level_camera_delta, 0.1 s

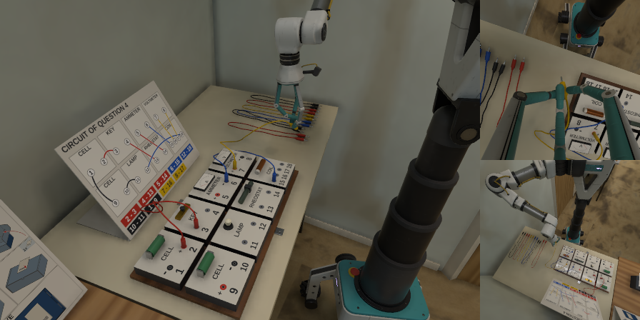R 173 567 958, 11 99 -7, -55 0 -83, 14, tips 0 -1 198, 15 12 198, 18 -10 178. Base. Camera 711, 0 60 80, 100 0 0

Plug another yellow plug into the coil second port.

R488484470493493524487t500508497i486490494m500500500 B500500500
